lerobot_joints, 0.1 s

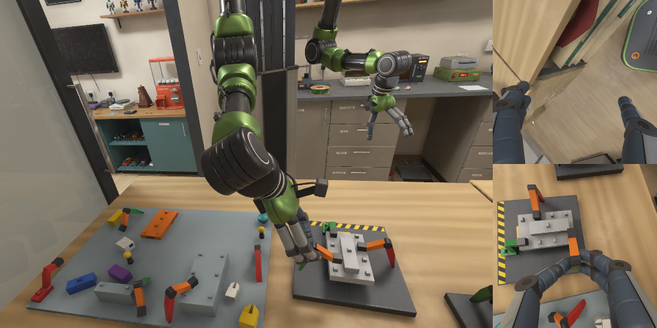R joints 26 28 53 32 -109 7, 601 -343 952, 38 29 -88, 74 -66 10, 5, tips 0 -11 144, 12 11 147, -12 11 146. L joints 0 -25 117 0 -107 0, 331 220 948, 42 0 -91, -91 0 -42, 126, tips 0 75 145, 12 -74 147, -12 -74 147. Torso joints 823. Base. Camera 841 -559 1312, -80 35 -48, 44 89 -8
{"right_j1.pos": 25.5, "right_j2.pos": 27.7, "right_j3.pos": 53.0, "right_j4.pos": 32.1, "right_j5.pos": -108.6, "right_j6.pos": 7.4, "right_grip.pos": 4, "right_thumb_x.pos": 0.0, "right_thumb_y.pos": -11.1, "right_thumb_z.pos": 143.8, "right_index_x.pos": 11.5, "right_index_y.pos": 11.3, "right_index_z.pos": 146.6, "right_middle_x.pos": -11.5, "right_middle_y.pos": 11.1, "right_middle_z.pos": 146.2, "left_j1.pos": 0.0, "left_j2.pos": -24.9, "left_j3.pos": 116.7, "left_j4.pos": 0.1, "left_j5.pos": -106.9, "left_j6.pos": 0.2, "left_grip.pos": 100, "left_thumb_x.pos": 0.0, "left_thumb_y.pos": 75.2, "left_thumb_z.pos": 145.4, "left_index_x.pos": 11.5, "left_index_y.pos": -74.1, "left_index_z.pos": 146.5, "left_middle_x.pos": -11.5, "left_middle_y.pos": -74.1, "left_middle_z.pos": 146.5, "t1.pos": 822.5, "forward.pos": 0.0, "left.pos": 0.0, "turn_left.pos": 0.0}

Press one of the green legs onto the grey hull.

{"right_j1.pos": 25.1, "right_j2.pos": 29.8, "right_j3.pos": 47.0, "right_j4.pos": 31.3, "right_j5.pos": -106.3, "right_j6.pos": 5.1, "right_grip.pos": 0, "right_thumb_x.pos": 0.0, "right_thumb_y.pos": 19.0, "right_thumb_z.pos": 125.7, "right_index_x.pos": 11.5, "right_index_y.pos": -17.6, "right_index_z.pos": 130.6, "right_middle_x.pos": -11.5, "right_middle_y.pos": -15.9, "right_middle_z.pos": 131.2, "left_j1.pos": 0.0, "left_j2.pos": -25.1, "left_j3.pos": 116.8, "left_j4.pos": 0.1, "left_j5.pos": -106.8, "left_j6.pos": 0.1, "left_grip.pos": 100, "left_thumb_x.pos": 0.0, "left_thumb_y.pos": 75.2, "left_thumb_z.pos": 145.4, "left_index_x.pos": 11.5, "left_index_y.pos": -74.1, "left_index_z.pos": 146.5, "left_middle_x.pos": -11.5, "left_middle_y.pos": -74.1, "left_middle_z.pos": 146.5, "t1.pos": 822.5, "forward.pos": -0.1, "left.pos": 0.0, "turn_left.pos": 0.0}
